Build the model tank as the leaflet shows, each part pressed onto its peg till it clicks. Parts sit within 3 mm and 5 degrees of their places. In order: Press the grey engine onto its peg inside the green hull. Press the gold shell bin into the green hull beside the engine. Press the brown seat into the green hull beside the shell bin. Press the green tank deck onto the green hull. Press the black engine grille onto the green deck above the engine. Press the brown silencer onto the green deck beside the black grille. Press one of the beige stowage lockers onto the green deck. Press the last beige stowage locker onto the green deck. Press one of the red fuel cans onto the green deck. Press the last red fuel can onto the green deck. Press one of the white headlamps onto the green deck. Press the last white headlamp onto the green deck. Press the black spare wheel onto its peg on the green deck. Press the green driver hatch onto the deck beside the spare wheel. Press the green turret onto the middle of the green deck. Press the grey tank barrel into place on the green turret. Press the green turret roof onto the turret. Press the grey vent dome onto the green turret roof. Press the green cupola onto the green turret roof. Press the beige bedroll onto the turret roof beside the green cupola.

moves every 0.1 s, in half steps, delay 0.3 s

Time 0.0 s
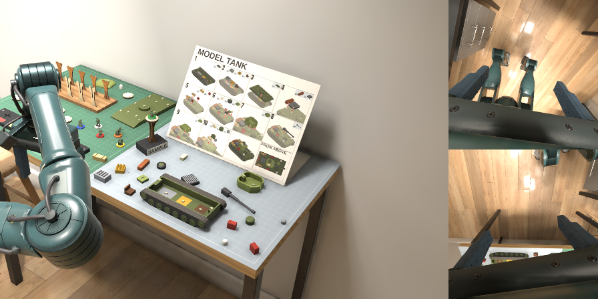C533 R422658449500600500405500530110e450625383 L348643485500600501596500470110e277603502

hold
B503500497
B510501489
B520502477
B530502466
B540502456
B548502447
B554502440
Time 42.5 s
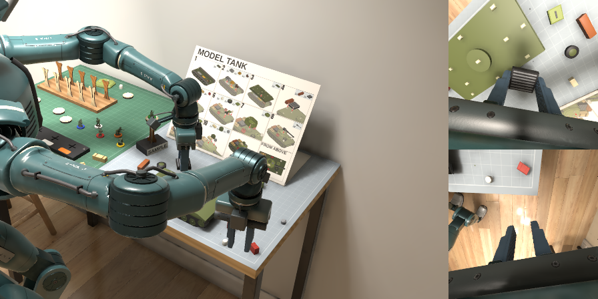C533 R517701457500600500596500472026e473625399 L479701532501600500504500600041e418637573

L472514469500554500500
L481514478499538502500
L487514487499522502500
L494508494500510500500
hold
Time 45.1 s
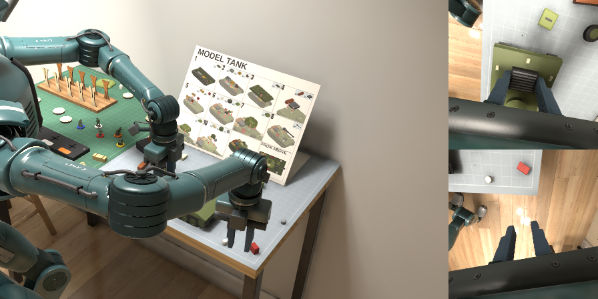C533 R517700457500600500596500472026e473625399 L471708523503600499552499585041e417640574

L502498501
L499484502
L496468507
L489464521502498501500
L478470538502496501512
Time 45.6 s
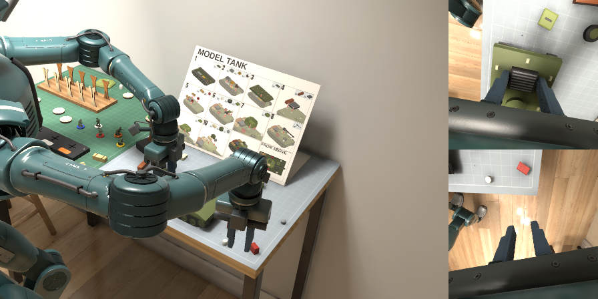C533 R517701457500600500596500472026e473625399 L471708523502600499552500585046e417640575

L465486560500492500500
L456500578499490502500
L452520584501490503500
L454536582501490503500
L458540571501492503500
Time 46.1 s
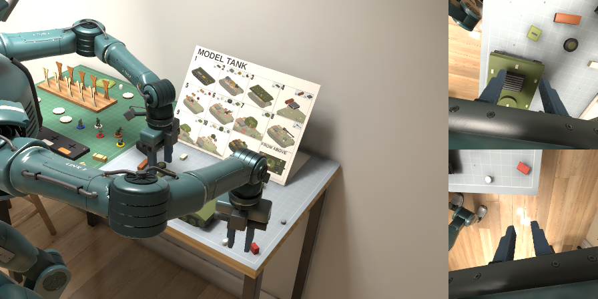C533 R517701457500600500596500472026e473625399 L465701534502600500549500587058e408636587

L466534559501494503500
L475526541502494501500
L484516525
L493506512
Le499492502
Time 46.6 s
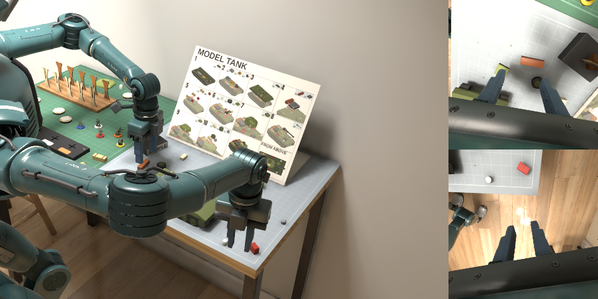C533 R517701457500600500596500472026e473625399 L454710554500600500541500591058e396639599

hold
hold
L501500498
hold
L502510501
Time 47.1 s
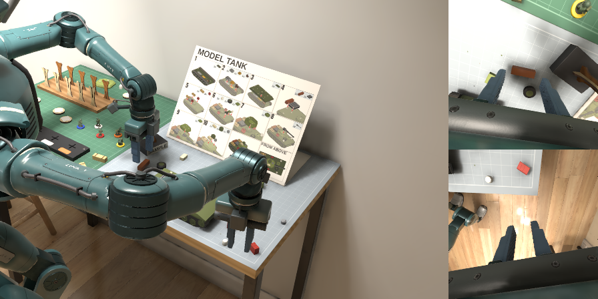C533 R517701457500600500596500472026e473626399 L452711556500600500541500591058e395639600

L502526501
L500536500
L500536500
L500528500
L500516500
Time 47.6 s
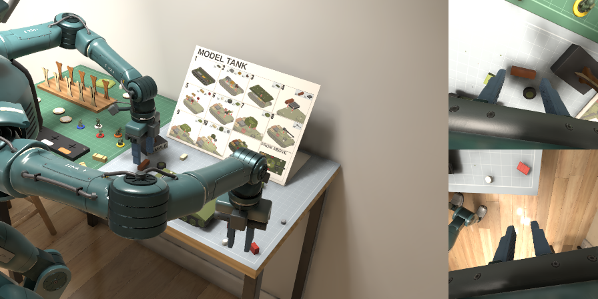C533 R517701457500600500596500472026e473626399 L453715556500600500541500591058e395641599

L500506500500500500481
hold
L500500500
hold
hold
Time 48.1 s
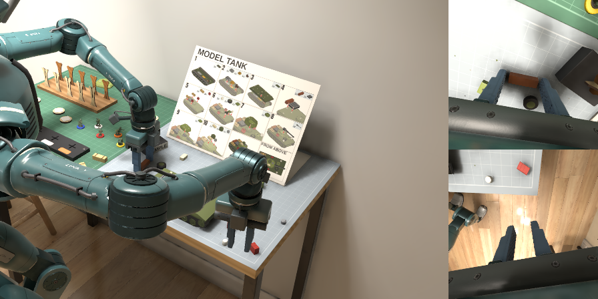C533 R517701457500600500596500472026e473626399 L453720556500600500541500591048e396643599

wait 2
L503482495
L507462485500502500500
L517448461500506500500
L527444439500508500500
L533444421500512500500
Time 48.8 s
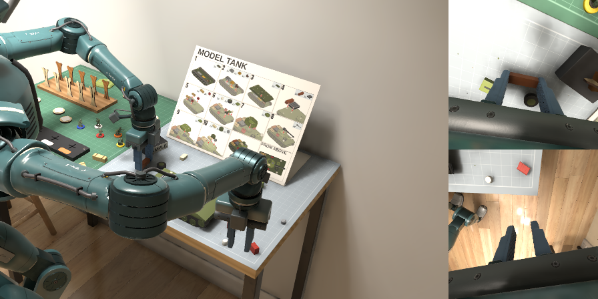C533 R517701457500600500596500472026e473626399 L453716554500600500541500591045e396642598

L536450416500512500500
L533468421500512500500
L527488434500510500500
L518508457500506500500
L510518476
